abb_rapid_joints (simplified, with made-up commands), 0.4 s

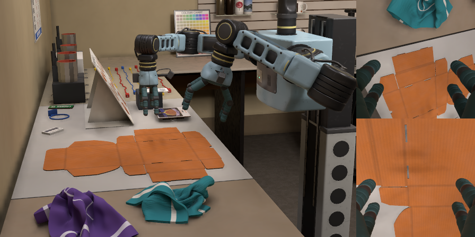R joints 92 39 -86 96 92 -95 -33, 491 -148 134, 0 -1 -100, 0 100 -1, 105, tips 19 -60 131, 19 61 131, -19 61 131, -19 -61 131. L joints 72 83 -45 135 -84 95 43, 385 269 222, 31 -10 -94, 93 -14 33, 92, tips 19 54 131, 19 -54 131, -19 -54 131, -19 54 131. Torso joints 647. Base. Camera 693 1637 575, -16 -95 -26, -98 17 -2
T_ROB_R: MoveAbsJ [92.2,39.0,-86.0,96.1,91.9,-95.4,-32.7], v10, fine, tool0;
T_ROB_R: g_MoveTo 105.1;
T_ROB_R: Set_thumb [18.6,-60.5,131.3];
T_ROB_R: Set_index [18.6,60.9,131.4];
T_ROB_R: Set_middle [-18.6,60.9,131.4];
T_ROB_R: Set_ring [-18.6,-60.9,131.4];
T_ROB_L: MoveAbsJ [71.7,82.6,-44.9,135.2,-83.7,94.8,43.4], v10, fine, tool0;
T_ROB_L: g_MoveTo 91.9;
T_ROB_L: Set_thumb [18.6,53.7,131.3];
T_ROB_L: Set_index [18.6,-54.4,131.4];
T_ROB_L: Set_middle [-18.6,-54.3,131.4];
T_ROB_L: Set_ring [-18.6,54.4,131.4];
Set_torso [647.3];
Set_base [0.0,0.0,0.0];

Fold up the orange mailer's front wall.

T_ROB_R: MoveAbsJ [84.1,37.9,-90.7,106.4,84.3,-87.2,-21.3], v300, fine, tool0;
T_ROB_R: g_MoveTo 104.0;
T_ROB_R: Set_thumb [18.6,-60.1,130.8];
T_ROB_R: Set_index [18.6,60.3,130.6];
T_ROB_R: Set_middle [-18.6,60.3,130.6];
T_ROB_R: Set_ring [-18.6,-60.3,130.5];
T_ROB_L: MoveAbsJ [67.9,67.6,-52.3,141.4,-101.2,92.5,59.7], v300, fine, tool0;
T_ROB_L: g_MoveTo 54.9;
T_ROB_L: Set_thumb [18.6,31.0,114.3];
T_ROB_L: Set_index [18.6,-34.6,117.5];
T_ROB_L: Set_middle [-18.6,-34.6,117.5];
T_ROB_L: Set_ring [-18.6,34.6,117.5];
Set_torso [649.1];
